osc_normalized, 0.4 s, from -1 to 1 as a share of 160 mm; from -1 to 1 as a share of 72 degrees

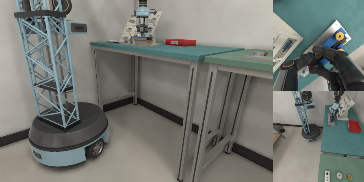R 411 -450 949, 0 0 -100, -93 -38 0, 32, tips 0 -29 176, 30 -9 161, 0 27 178, -30 -17 149. Base. Camera -734 -1065 951, 81 47 -35, 50 -86 1

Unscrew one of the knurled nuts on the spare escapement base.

[0.000, 0.000, 0.000, 0.000, 0.000, 0.000, 0.81, 0.000, 0.053, -0.001, 0.000, 0.000, 0.000, 0.000, -0.062, 0.001, 0.000, 0.000, 0.000, 0.000, 0.000, 0.000]
